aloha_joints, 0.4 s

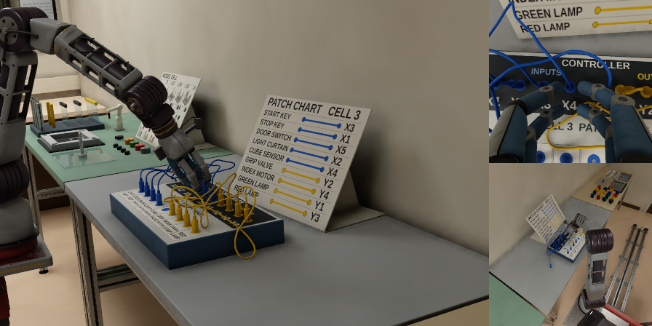R joints 49 17 106 31 45 16, 758 -369 98, 45 3 -89, 8 -100 0, 19, tips 19 -17 146, 18 18 147, -18 16 146, -18 -17 146. Torso joints 195. Base. Camera 219 -1824 510, 41 88 -23, 90 -43 -6
[0.859, 0.291, 1.846, 0.535, 0.790, 0.288, 0.15, 0.019, -0.017, 0.146, 0.018, 0.018, 0.147, -0.018, 0.016, 0.146, -0.018, -0.017, 0.146, 0.195, 0.000, 0.000, 0.000]

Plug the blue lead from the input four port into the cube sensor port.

[0.794, 0.252, 1.681, 0.277, 1.072, 0.693, 0.15, 0.019, -0.018, 0.147, 0.018, 0.018, 0.147, -0.018, 0.017, 0.146, -0.018, -0.017, 0.146, 0.195, 0.000, 0.000, 0.000]
